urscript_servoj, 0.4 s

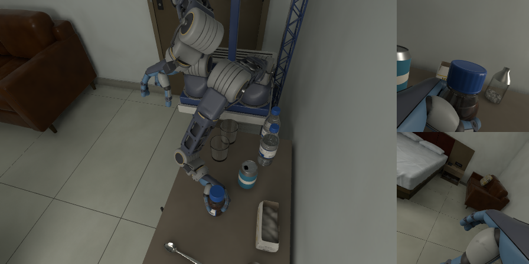R joints 4 13 29 86 -45 98 141, 643 -114 414, 31 -11 -94, -32 -95 0, 69, tips 13 -2 105, 20 80 105, 5 80 105, -8 34 55. L joints -11 58 19 103 77 -84 54, 769 84 72, 90 24 -37, 25 -97 0, 31, tips 13 -17 103, 17 -61 104, 3 -60 104, -11 -67 101. Torso joints 509. Camera 1054 145 804, -62 -22 -76, -27 96 -6
servoj([0.0664, 0.2253, 0.5086, 1.5028, -0.7839, 1.7047, 2.4595]) # right
rq_move(36) # right
set_thumb([0.013, -0.002, 0.105]) # right
set_index([0.020, 0.080, 0.105]) # right
set_middle([0.005, 0.080, 0.105]) # right
set_ring([-0.008, 0.034, 0.055]) # right
servoj([-0.1909, 1.0202, 0.3287, 1.8055, 1.3369, -1.4628, 0.9347]) # left
rq_move(157) # left
set_thumb([0.013, -0.017, 0.103]) # left
set_index([0.017, -0.061, 0.104]) # left
set_middle([0.003, -0.060, 0.104]) # left
set_ring([-0.011, -0.067, 0.101]) # left
set_torso([0.509])

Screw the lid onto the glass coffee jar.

rq_move(35) # right
set_index([0.020, 0.079, 0.105]) # right
set_middle([0.006, 0.080, 0.105]) # right
set_ring([-0.009, 0.034, 0.055]) # right
servoj([-0.1915, 1.0461, 0.3286, 1.7768, 1.3587, -1.4503, 0.8609]) # left
rq_move(204) # left
set_thumb([0.016, -0.049, 0.093]) # left
set_index([0.017, -0.046, 0.101]) # left
set_middle([0.003, -0.054, 0.102]) # left
set_ring([-0.010, -0.061, 0.101]) # left
